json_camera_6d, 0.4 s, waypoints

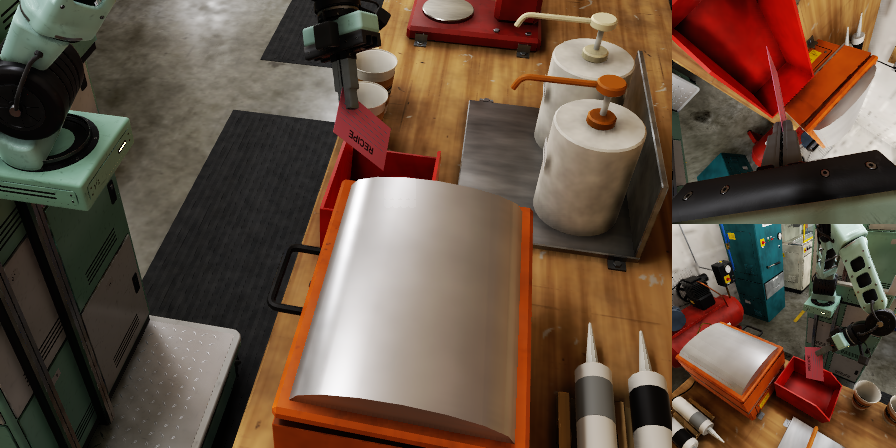R 19 -183 1122, 12 99 0, 77 -9 -63, 1. Camera 862, 1 -73 -68
{"arm": {"position": [0.019, -0.183, 1.122], "rotation": [0.626, -0.073, 0.777, 0.772, -0.090, -0.630], "gripper": 0.001}}

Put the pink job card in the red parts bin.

{"arm": {"position": [0.055, -0.118, 1.158], "rotation": [0.625, -0.075, 0.777, 0.771, -0.092, -0.630], "gripper": 0.000}}
